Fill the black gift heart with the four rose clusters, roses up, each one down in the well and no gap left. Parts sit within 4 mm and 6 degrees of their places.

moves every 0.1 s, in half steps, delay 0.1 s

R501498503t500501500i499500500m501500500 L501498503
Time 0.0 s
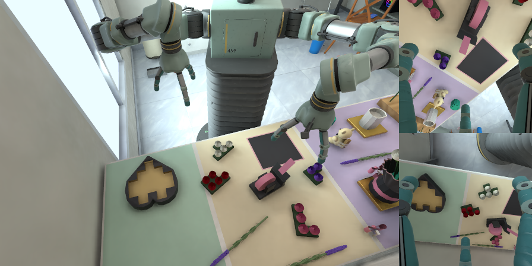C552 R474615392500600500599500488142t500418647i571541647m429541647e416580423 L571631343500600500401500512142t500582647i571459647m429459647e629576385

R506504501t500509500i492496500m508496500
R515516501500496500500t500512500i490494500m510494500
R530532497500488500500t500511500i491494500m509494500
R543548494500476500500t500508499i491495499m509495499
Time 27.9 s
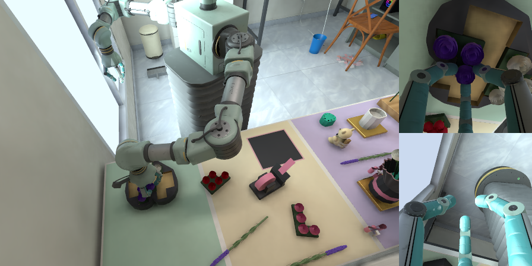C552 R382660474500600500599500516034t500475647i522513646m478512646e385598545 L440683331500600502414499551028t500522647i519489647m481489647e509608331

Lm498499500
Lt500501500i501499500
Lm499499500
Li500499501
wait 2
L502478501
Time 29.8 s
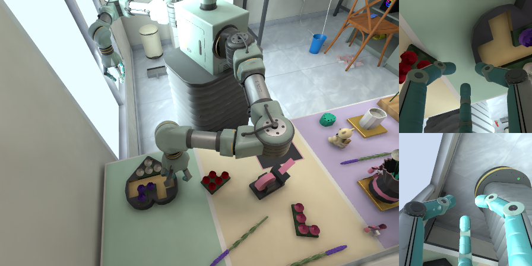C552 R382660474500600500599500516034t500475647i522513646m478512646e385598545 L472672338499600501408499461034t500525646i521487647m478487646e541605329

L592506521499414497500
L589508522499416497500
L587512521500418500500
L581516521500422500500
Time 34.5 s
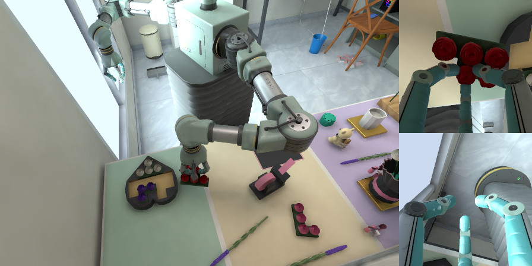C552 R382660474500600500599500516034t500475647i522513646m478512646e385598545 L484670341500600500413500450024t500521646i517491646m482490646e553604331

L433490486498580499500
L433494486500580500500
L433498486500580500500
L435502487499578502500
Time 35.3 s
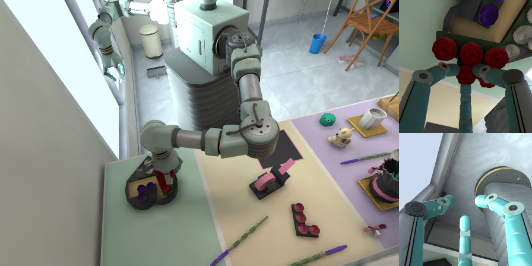C552 R382660474500600500599500516034t500475647i522513646m478512646e385598545 L461670336501600500409501542024t500521646i517491646m482490646e530603328

L489506499
L497502501499508502500
hold
hold
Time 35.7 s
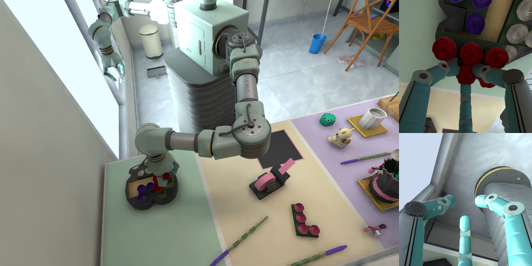C552 R382660474500600500599500516034t500475647i522513646m478512646e385598545 L457672336501600500417501556024t500521646i517491646m482490646e527603328

hold
hold
L502502501502500501500
L502506501
L502510501504500502500
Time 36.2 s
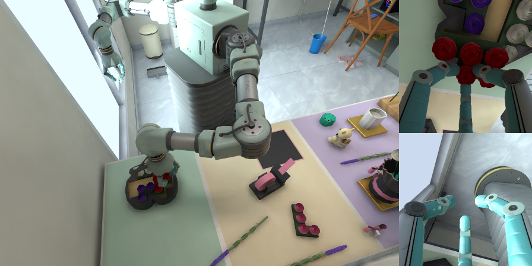C552 R382660474500600500599500516034t500475647i522513646m478512646e385598545 L457673336500600500417500556024t500521646i517491646m482490646e527604328

L502510501
L502510501
L502510501499500502500
L502510501
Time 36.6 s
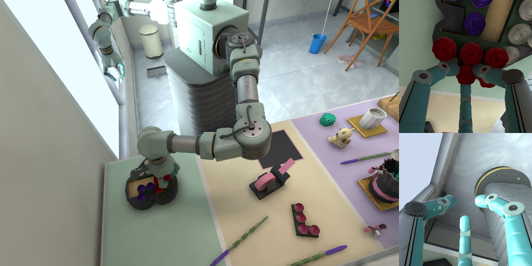C552 R382660474500600500599500516034t500475647i522513646m478512646e385598545 L458675336500600501417499556024t500521646i517491646m482490646e527605328

L502510501
L502510501
L502510501
L502510501
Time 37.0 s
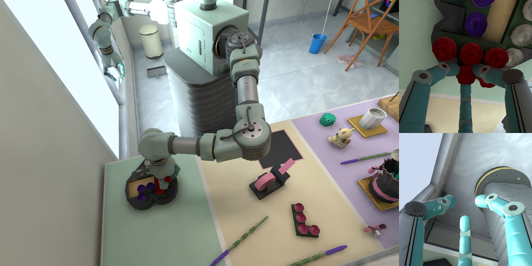C552 R382660474500600500599500516034t500475647i522513646m478512646e385598545 L458678335499600501417499556024t500521646i517491646m482490646e528606328

L502510501
L501510503
L501510503
L502510501500502500500
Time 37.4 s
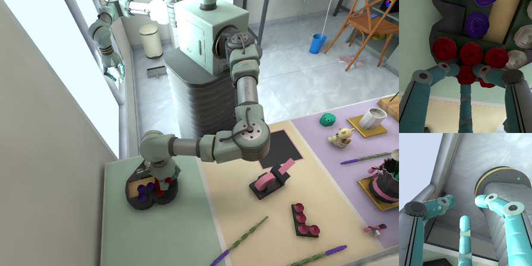C552 R382660474500600500599500516034t500475647i522513646m478512646e385598545 L458680336499600501417499556024t500521646i517491646m482490646e527607329

L502510501
L502510501
L501510503
L502506501
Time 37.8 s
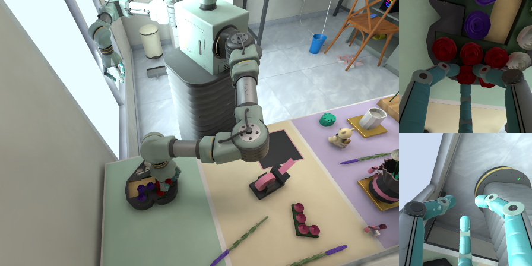C552 R382660474500600500599500516034t500475647i522513646m478512646e385598545 L458682335499600501418499557024t500521646i517491646m482490646e527609329

L502502501
hold
Lt500493497i493505497m508505497
Lt500494498i495504498m506504498
Lt500495498i496503498m505503498
Lt500498499i498501499m502501499
Lt500501500i500499500m499500500
Lt500502500i502499500m498499500
Lt500503500i502499500m498499500
hold
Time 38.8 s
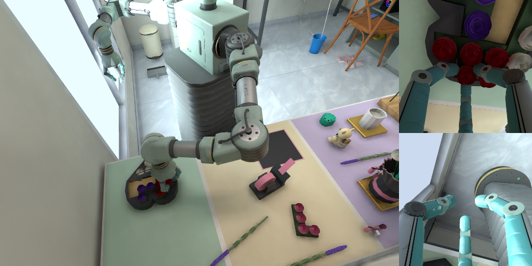C552 R382660474500600500599500516034t500475647i522513646m478512646e385598545 L458683336499600501418499557028t500523646i518490646m480489646e527609329

Lt500501500i502499500
Li503498500m499499500
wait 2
Lt500501500
hold
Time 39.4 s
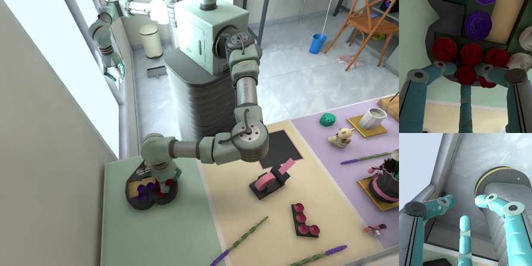C552 R382660474500600500599500516034t500475647i522513646m478512646e385598545 L458683335499600501418499557034t500525646i522488646m479488646e527609329

Lm500499500
hold
L502494501
L502478501
L504462500
L518452491
L538454476
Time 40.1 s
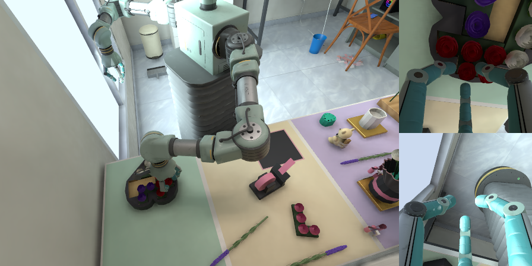C552 R382660474500600500599500516034t500475647i522513646m478512646e385598545 L458679335499600501418499557034t500525646i522488646m479487646e527608329

L566462454500502500500
L589468438
L606476431500504500500
L613480429500506500500
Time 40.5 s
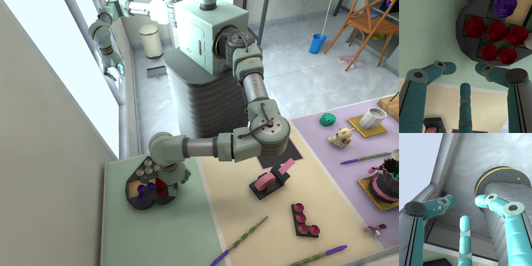C552 R382660474500600500599500516034t500475647i522513646m478512646e385598545 L470673327499600501419499558034t500526646i522488646m479487646e538603328

L616486433
L618488437499506497500
L620490442499506497500
L621492445500506500500
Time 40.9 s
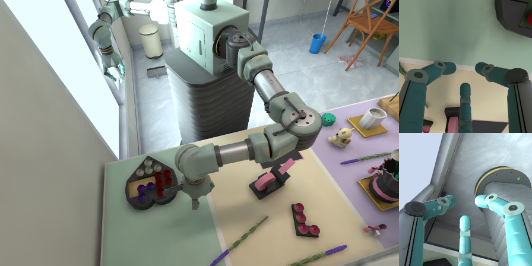C552 R382660474500600500599500516034t500475647i522513646m478512646e385598545 L490671314499600501421499561034t500526646i522488646m479487646e556601332

L624494448500506500500
L625496451
L627496456498506499500
L627498460498506499500
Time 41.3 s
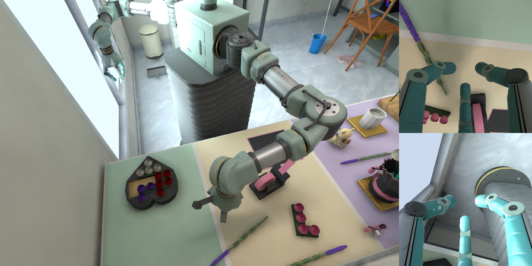C552 R383660474500600500599500516034t500475647i522513646m478512646e385598545 L512670304499600501423499563034t500526646i522488646m479487646e572600338

L630500464498506499500
L630500468498506499500
Re497500496 L631502471500506500500e553500538
L631504476500506500500e549500536
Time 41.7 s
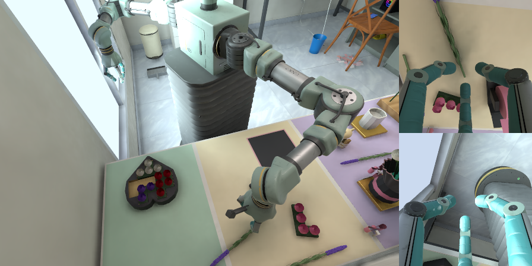C552 R383660474500600500599500516034t500475647i522513646m478512646e385598545 L536670298499600500425499566034t500526646i522488646m479487646e584598345

L631506480498506499500e544500534
L632508483499506497500e540496532
L632512487499506497500e536496532
L629516490e530500525
